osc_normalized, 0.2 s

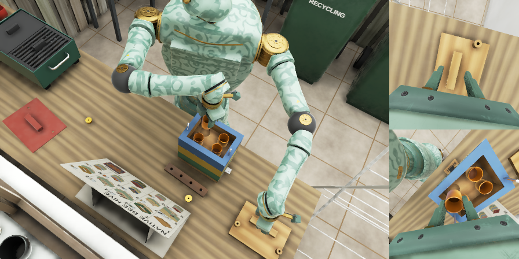R 402 65 252, 0 0 -100, 76 64 0, 38. L 677 369 81, 8 24 -97, 94 -34 0, 50. Base. Camera 940 78 1175, -47 -5 -88, -22 97 7

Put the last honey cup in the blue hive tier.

[0.000, 0.000, 0.000, 0.000, 0.000, 0.000, 0.33, 0.001, -0.002, 0.000, 0.000, 0.000, 0.000, 0.09, 0.000, 0.000, 0.000]
